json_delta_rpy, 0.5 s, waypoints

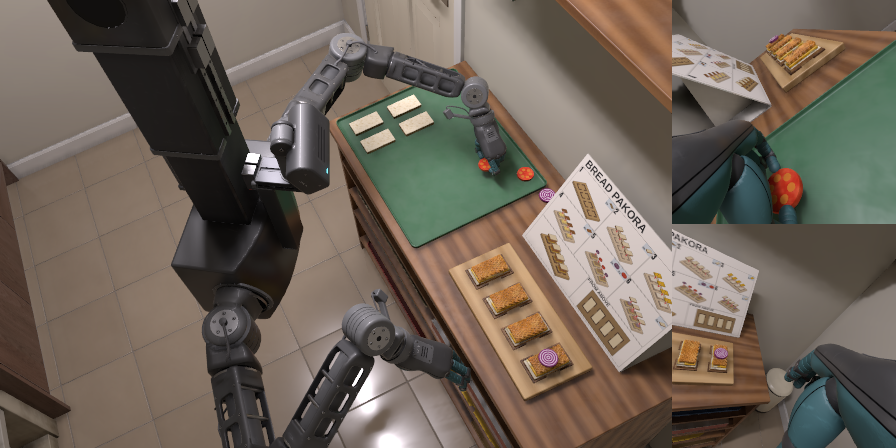R 451 -251 1134, 0 0 -100, 100 0 0, 96, tips 15 -12 123, 21 106 124, 4 106 125, -13 107 122. L 498 463 833, 0 2 -100, -57 82 1, 24, tips 16 -20 106, 16 -73 107, 6 -44 67, -10 -41 59. Base. Camera 541 -691 2404, -23 49 -84, 97 21 -14

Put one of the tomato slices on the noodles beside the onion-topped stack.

{"right": {"position": {"x": 0.5, "y": -0.4, "z": -0.1}}, "left": {"position": {"x": 32.6, "y": -105.5, "z": 40.0}, "rotation": {"roll": 0.0, "pitch": 0.1, "yaw": 0.5}, "grip": 0.22, "thumb": {"thumb_x": 0.0, "thumb_y": -1.9, "thumb_z": 0.0}, "index": {"index_x": 0.0, "index_y": 2.1, "index_z": 0.0}, "middle": {"middle_x": 0.0, "middle_y": 0.0, "middle_z": -0.6}, "ring": {"ring_x": 0.0, "ring_y": -0.5, "ring_z": -1.1}}}
